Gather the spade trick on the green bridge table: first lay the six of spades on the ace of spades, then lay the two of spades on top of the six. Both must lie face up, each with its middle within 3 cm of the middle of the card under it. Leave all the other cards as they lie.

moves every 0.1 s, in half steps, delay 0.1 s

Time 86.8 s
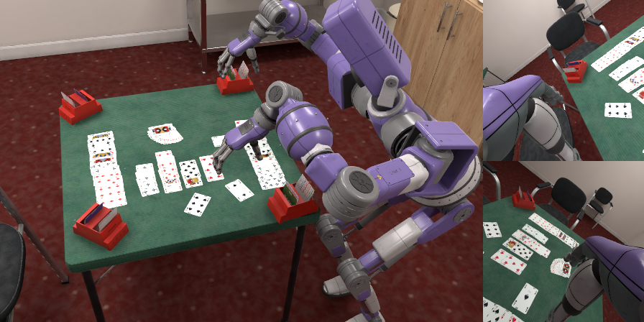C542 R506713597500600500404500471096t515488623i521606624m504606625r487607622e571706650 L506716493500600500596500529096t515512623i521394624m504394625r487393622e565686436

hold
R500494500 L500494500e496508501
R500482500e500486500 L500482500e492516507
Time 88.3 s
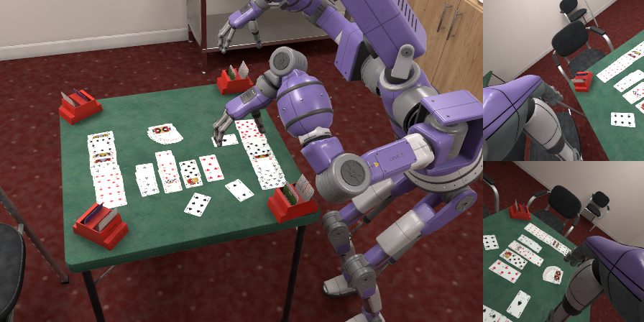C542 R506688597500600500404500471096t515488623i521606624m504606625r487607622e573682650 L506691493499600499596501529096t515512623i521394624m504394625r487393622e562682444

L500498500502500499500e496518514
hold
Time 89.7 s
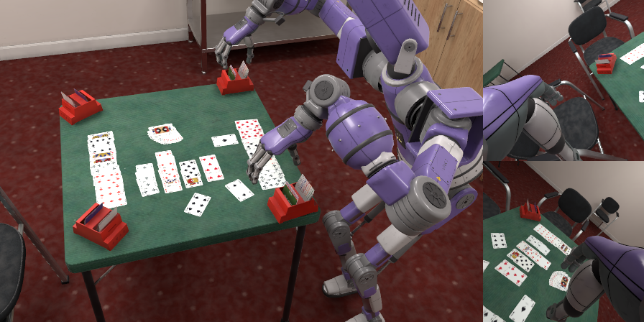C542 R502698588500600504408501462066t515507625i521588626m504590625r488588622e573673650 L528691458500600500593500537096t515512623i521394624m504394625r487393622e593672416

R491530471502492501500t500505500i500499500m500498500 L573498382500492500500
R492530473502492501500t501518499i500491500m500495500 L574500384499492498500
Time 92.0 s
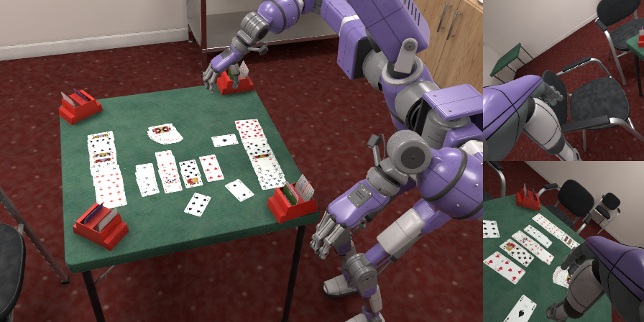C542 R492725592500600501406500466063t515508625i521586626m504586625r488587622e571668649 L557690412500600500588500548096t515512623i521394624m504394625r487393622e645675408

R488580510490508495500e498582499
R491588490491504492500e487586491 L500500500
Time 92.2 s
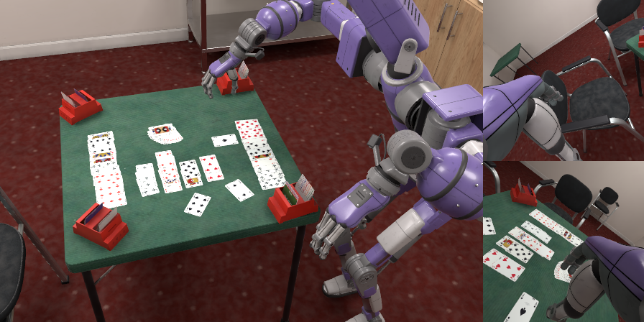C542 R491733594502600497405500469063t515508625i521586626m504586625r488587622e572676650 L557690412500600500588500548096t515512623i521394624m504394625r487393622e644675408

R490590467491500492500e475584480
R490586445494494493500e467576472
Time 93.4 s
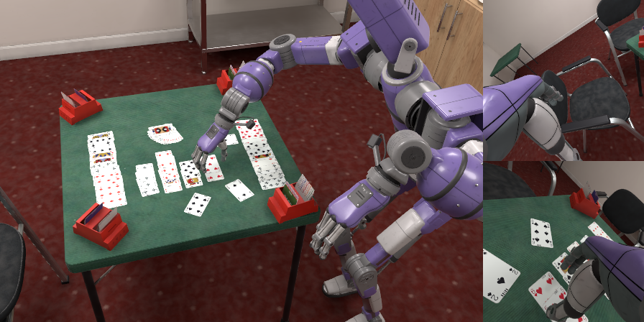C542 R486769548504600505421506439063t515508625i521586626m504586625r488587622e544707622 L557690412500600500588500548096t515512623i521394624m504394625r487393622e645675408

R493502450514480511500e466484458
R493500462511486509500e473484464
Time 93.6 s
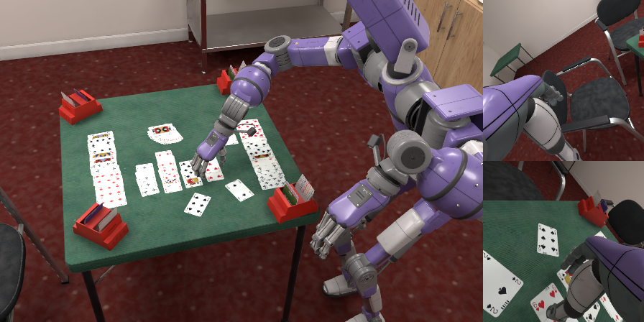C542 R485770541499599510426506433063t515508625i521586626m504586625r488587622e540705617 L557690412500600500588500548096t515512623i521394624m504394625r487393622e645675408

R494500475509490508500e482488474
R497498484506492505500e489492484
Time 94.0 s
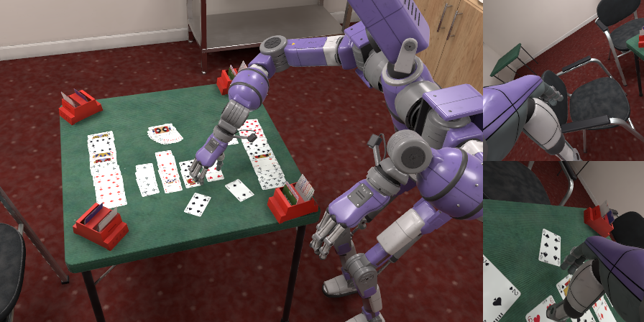C542 R484769535492598517432507427063t515508625i521586626m504586625r488587622e535703611 L557690412500600500588500548096t515512623i521394624m504394625r487393622e645675408

hold
hold
R499522498
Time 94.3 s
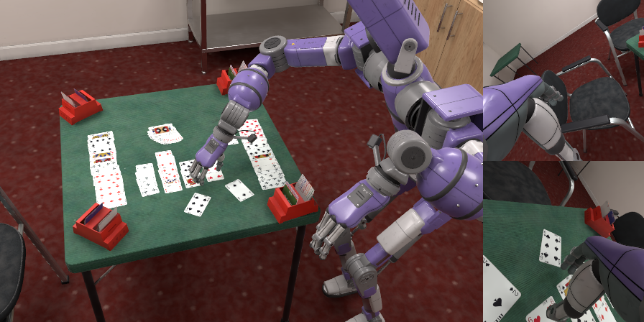C542 R484769535493598517432507427063t515508625i521586626m504586625r488587622e535703611 L557690412500600500588500548096t515512623i521394624m504394625r487393622e645675408

R501542496
R501546496
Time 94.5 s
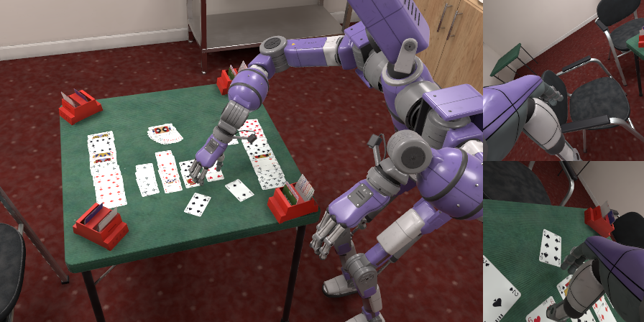C542 R484771535492598517432507427063t515508625i521586626m504586625r488587622e535703610 L557690412500600500588500548096t515512623i521394624m504394625r487393622e645675408

R498534494
R493518483
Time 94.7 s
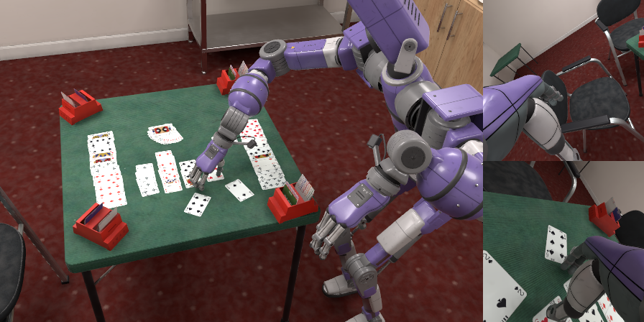C542 R484775534493598517432508427063t515508625i521586626m504586625r488587622e535706609 L557690412500600500588500548096t515512623i521394624m504394625r487393622e645675408

R490514474
R480512456502500499500i501506500
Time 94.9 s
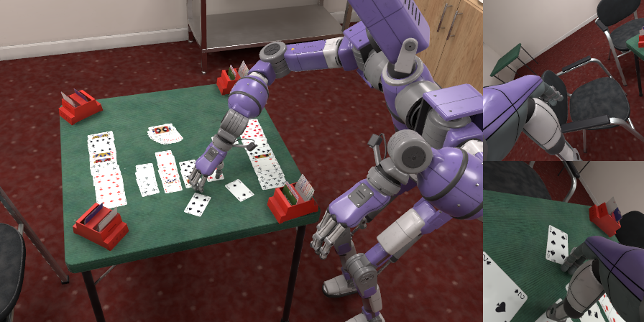C542 R483777533492598516432506427061t515508625i520581625m504586625r488587622e535707608 L557690412500600500588500548096t515512623i521394624m504394625r487393622e645675408

R475512445i502509500
R477510436i502512500
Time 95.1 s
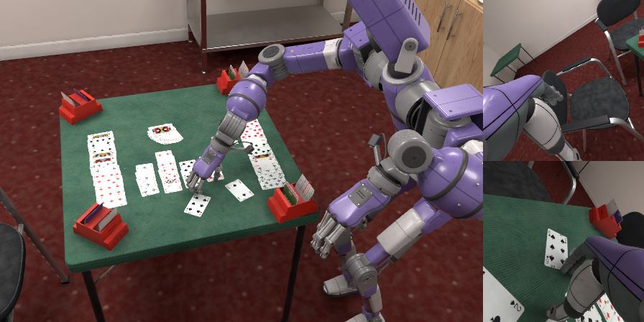C542 R481777529492598516431506427059t515508625i520578625m504586625r488587622e534708604 L557690412500600500588500548096t515512623i521394624m504394625r487393622e645675408

R481510437i503514501e481502430
R487510443i503514501
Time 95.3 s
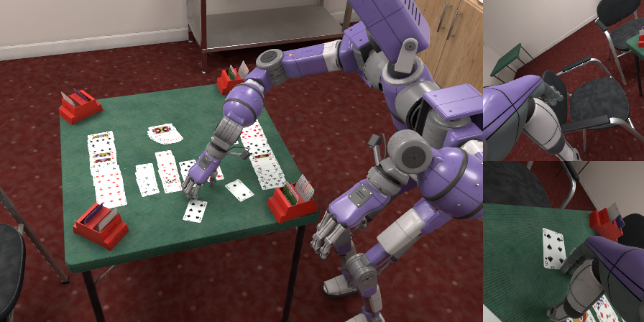C542 R478777523491598516431506427060t515508625i520579625m504586625r488587622e532709597 L557690412500600500588500548096t515512623i521394624m504394625r487393622e645675408

R491510455i503513500
R497512476i503512500
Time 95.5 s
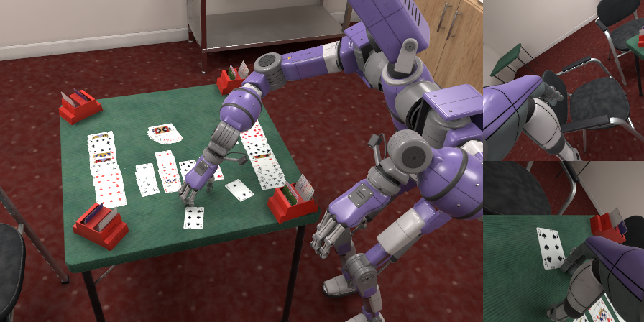C542 R476776517491598516431506428062t515508625i520583625m504586625r488587622e530708591 L557690412500600500588500548096t515512623i521394624m504394625r487393622e644675408

hold
R502512499
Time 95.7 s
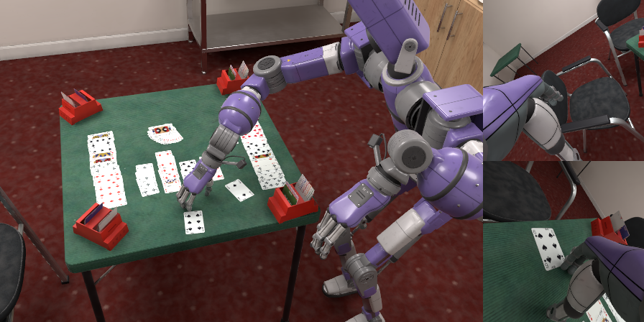C542 R476777514491598516431506428063t515508625i521586625m504586625r488587622e530708588 L557690412500600500588500548096t515512623i521394624m504394625r487393622e644675408

Ri502508499
Ri502507499
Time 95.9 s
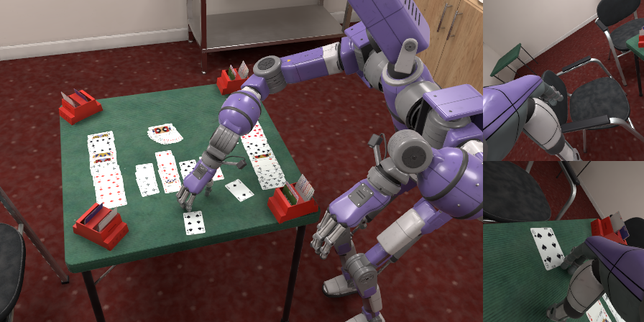C542 R476776514491598516431505427064t515508625i521588626m504586625r488587622e530708588 L557690412500600500588500548096t515512623i521394624m504394625r487393622e644675408

R506510500
R511506501
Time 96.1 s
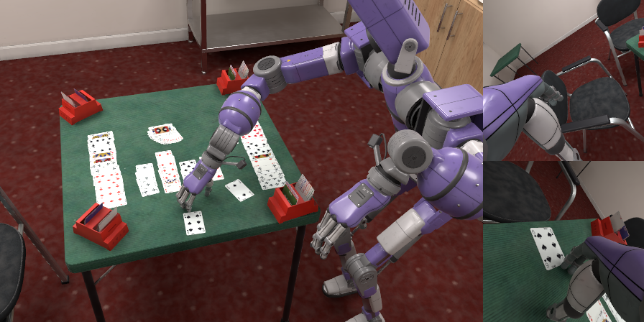C542 R476777513491598516431505427064t515508625i521588625m504586625r488587622e530709588 L557690412500600500588500548096t515512623i521394624m504394625r487393622e644675408

R514504492i501504500
R514502477i501501500
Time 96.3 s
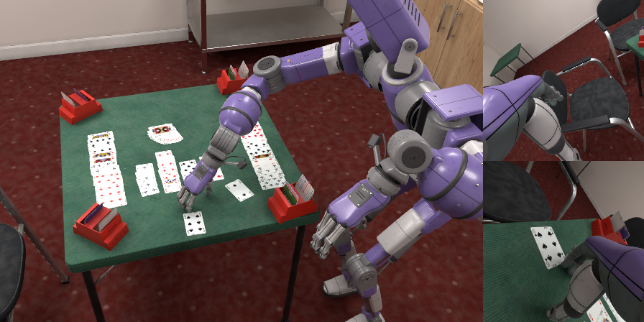C542 R476777514491598516431506428066t515508625i522592625m504586625r488587622e530709588 L557690412500600500588500548096t515512623i521394624m504394625r487393622e644675408

R514504462i501498500
R511504455i501497500
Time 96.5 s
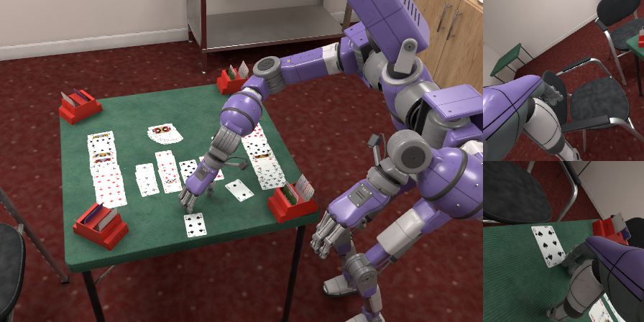C542 R477777513491598516431506428067t515508625i522593625m504586625r488587622e530709587 L557690412500600500588500548096t515512623i521394624m504394625r487393622e644675408

R512504457i501496501
R511504461i501497501
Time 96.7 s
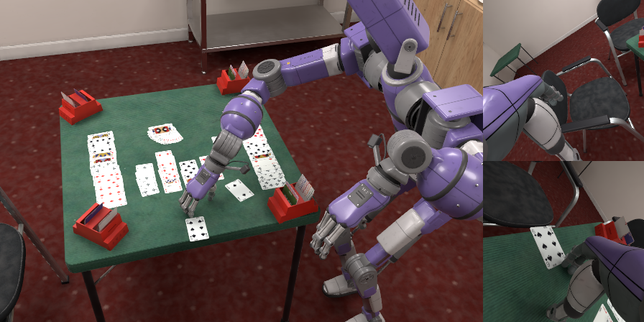C542 R479777507492598516431506428066t515508625i521591625m504586625r488587622e530709583 L557690412500600500588500548096t515512623i521394624m504394625r487393622e644675408

R507504475i501497501
hold
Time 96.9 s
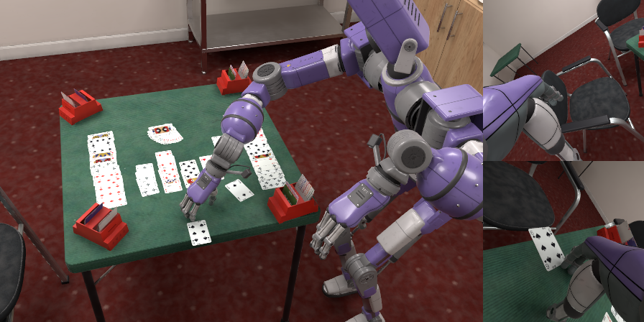C542 R479776504492598517431506428065t515508625i521589625m504586625r488587622e530710580 L557690412500600500588500548096t515512623i521394624m504394625r487393622e644675408

Ri501499500
hold
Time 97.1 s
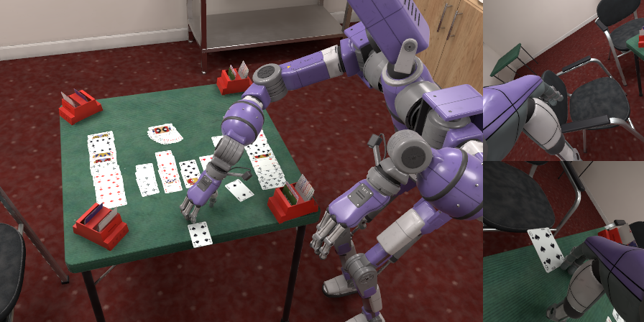C542 R480776502492598517431506428063t515508625i521586626m504586625r488587622e530710579 L557690412500600500588500548096t515512623i521394624m504394625r487393622e644675408

hold
R502486506t500503500i500498500m500497500r500497500
R500466508504496501500t500508500i500492500m500491500r500491500
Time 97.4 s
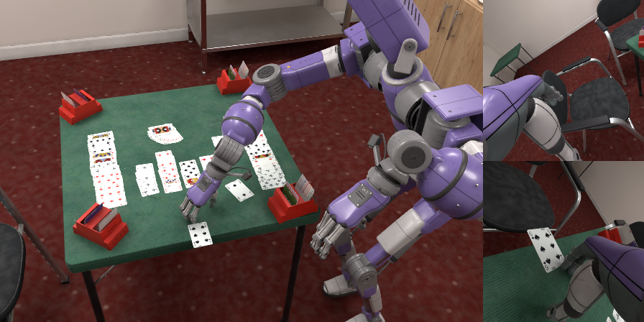C542 R480776502492598517431506428063t515508625i522586626m504586625r488587622e530710579 L557690412500600500588500548096t515512623i521394624m504394625r487393622e644675408

R504448499520474511500t500511500i499488500m500488500r500488500e484460496
R515450481540448521500t500511500i499488500m500488500r500488500e483452472
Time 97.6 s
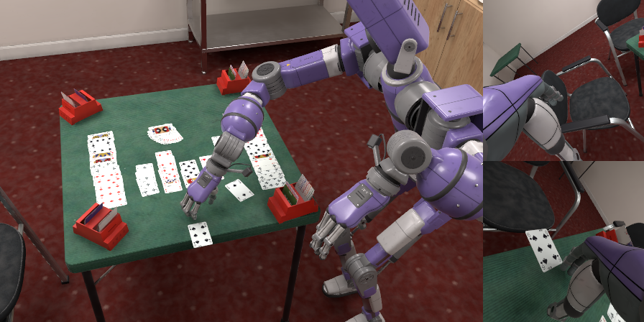C542 R480772503490598518433507426054t515512625i522581626m504581625r488581622e529709580 L557690412500600500588500548096t515512623i521394624m504394625r487393622e644675408

R526460463555428529500t500510500i500490500m500495500r500493500e484450446
R533478457564420531500t500504500m500495500r500495500e492458431
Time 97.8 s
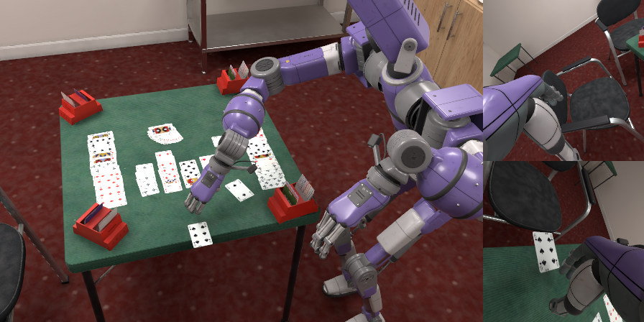C542 R481767501476592530450515415039t515519625i521573626m504573625r488574622e527703578 L557690412500600500588500548096t515512623i521394624m504394625r487393622e645675408

R537490451570416531500t500503500m500496500r500496500e498462417
R539500451569416527500i500498500m500499500e506470415
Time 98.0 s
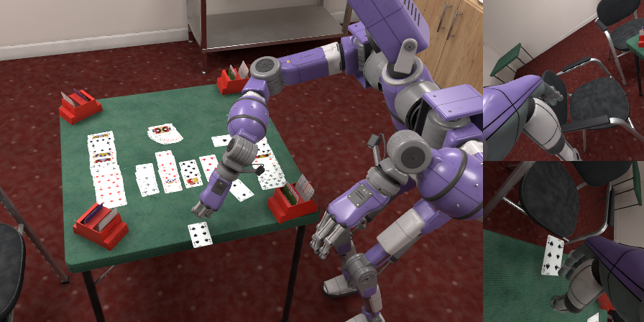C542 R484764496455579541474532409033t515522625i521569626m504571625r488571622e526699571 L557690412500600500588500548096t515512623i521394624m504394625r487393622e644675408

R539512451570416523500t500508498i500495499m500498499e515482410
R539516451571416520500t500502500i500499500m500499500e523486410
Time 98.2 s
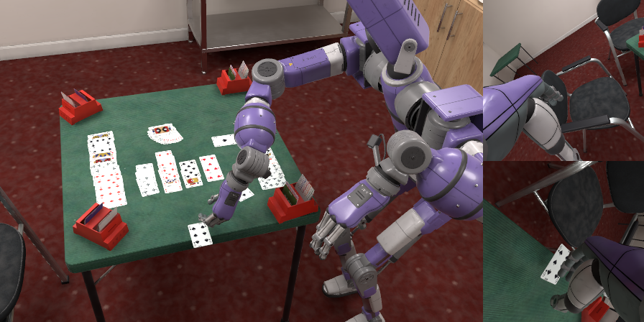C542 R487764492440568543491548413032t515523625i521569626m504570625r488569622e527696562 L557690412500600500588500548096t515512623i521394624m504394625r487393622e644675408

R541528448572416518500i500501500e532508413
R539534449571418514500e539542430
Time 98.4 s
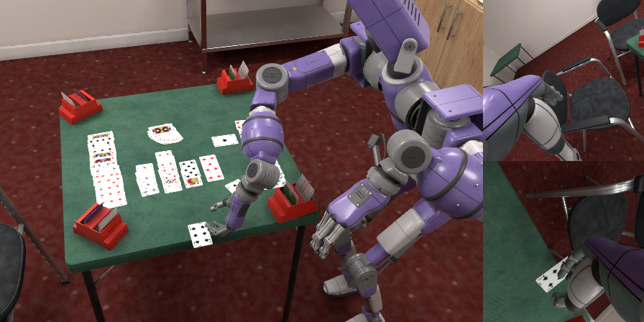C542 R491766486420548535515573433026t515526624i521567625m504569625r488569622e529694553 L557690412500600500588500548096t515512623i521394624m504394625r487393622e644675408

R536546454564430510500e547568442
R532554459550444506500e551572453
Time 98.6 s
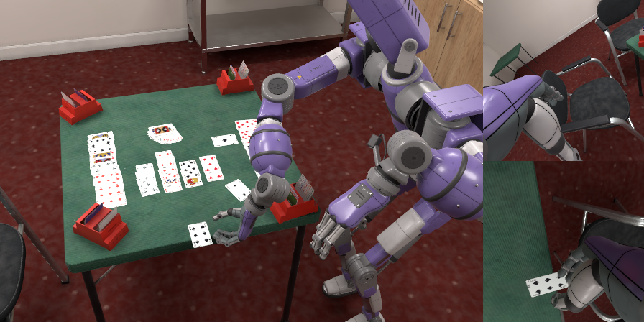C542 R493768481412539525524585453029t515525625i521568625m504569625r488569622e533698545 L557690412500600500588500548096t515512623i521394624m504394625r487393622e644675408

R520556471528466504500e545562468
R512550484e535550483
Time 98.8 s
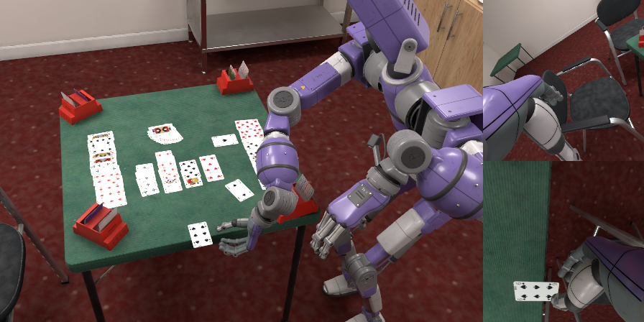C542 R497775475406533511531593479029t515525625i521569626m504569625r488569622e538705540 L557690412500600500588500548096t515512623i521394624m504394625r487393622e644675408

R505528494e519528492
R502512499500500500500
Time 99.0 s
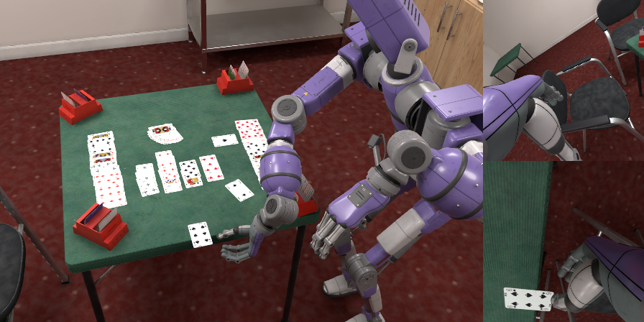C542 R498779474406532509530593481029t515525625i521569626m504569625r488569622e542711538 L557690412500600500588500548096t515512623i521394624m504394625r487393622e644675408

R498500501
hold
R494500500t500504500i500497500m500497500r500497500
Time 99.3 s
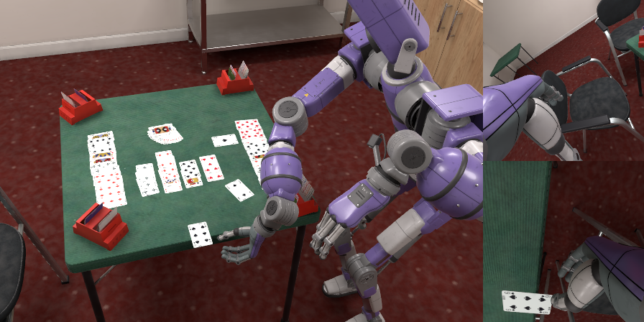C542 R498780474406532509530593482029t515525625i521569626m504569625r488569622e543712537 L557690412500600500588500548096t515512623i521394624m504394625r487393622e645675408

R466500504t500506500i500495500m500495500r500495500e501508504
R436498509i500495500m500495500r500495500e505514503
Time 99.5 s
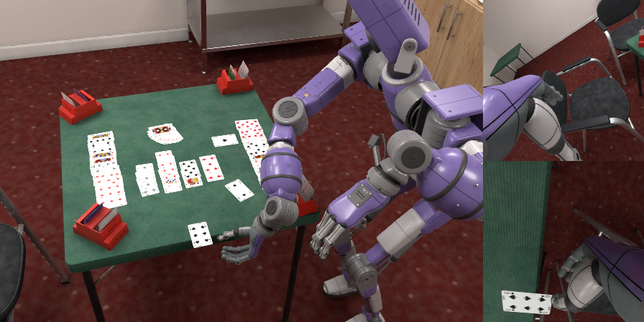C542 R497780474406532509530593482028t515525625i521568626m504568625r488568622e543712537 L557690412500600500588500548096t515512623i521394624m504394625r487393622e645675408

R427500514t500505500i500494500m500495500r500495500e510514499
R438500510t500505500i500494500m500495500r500495500
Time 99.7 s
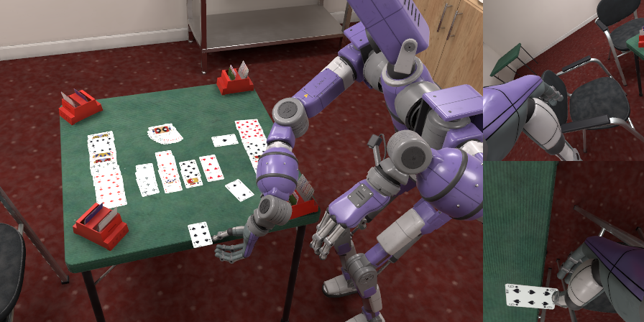C542 R491780475406533509531593481020t515529625i521564626m504565625r488565622e543713538 L557690412500600500588500548096t515512623i521394624m504394625r487393622e644675408

R468502503t500505500i500494500m500495500r500495500
R487500500t500505500i500494500m500495500r500495500
